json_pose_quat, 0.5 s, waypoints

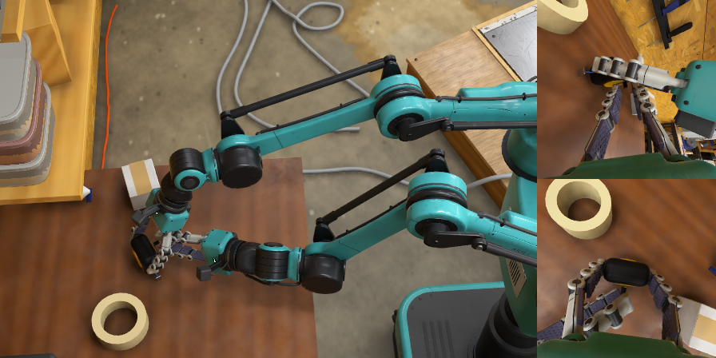R 898 -16 46, 45 22 -87, 45 -89 0, 74. L 850 -27 63, 86 -40 -32, 18 -35 92, 21. Camera 632 862 1728, 0 -53 -85, -100 5 -3
{"right": {"position": [0.898, -0.016, 0.046], "rotation": [0.060, -0.940, -0.221, -0.251], "gripper": 0.074}, "left": {"position": [0.850, -0.027, 0.063], "rotation": [0.452, 0.732, 0.350, 0.370], "gripper": 0.021}}

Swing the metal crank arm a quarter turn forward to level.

{"right": {"position": [0.898, -0.016, 0.045], "rotation": [0.061, -0.939, -0.226, -0.252], "gripper": 0.066}, "left": {"position": [0.856, -0.028, 0.061], "rotation": [0.448, 0.732, 0.355, 0.370], "gripper": 0.000}}
